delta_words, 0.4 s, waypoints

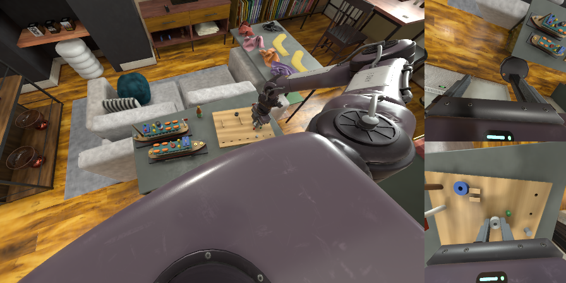R 257 708 449, 0 100 0, 35 0 -94, 22. L -480 241 -10, 0 100 0, 85 0 52, 110. Base. Head -31 65. Camera 741, 0 90 43, 100 0 0

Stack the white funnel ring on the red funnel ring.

R left 7 up 18 near 3 tipaway 0 close 4 L right 0 tipaway 0 B500500500
